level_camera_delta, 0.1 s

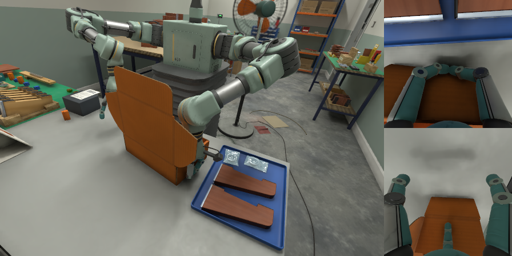R -248 375 659, 13 98 -18, 92 -5 40, 142, tips 0 -86 145, 74 43 145, -74 43 145. L 24 467 434, -1 100 -2, 2 -2 -100, 6, tips 0 11 141, 9 0 141, -10 -8 139. Base. Camera 476, 4 55 84, 100 -8 0

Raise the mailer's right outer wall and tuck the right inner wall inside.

R505500492497500499488t500512504i486492505m516491506 L502517503502500499494t500498500i492499497m506505500 B500500500
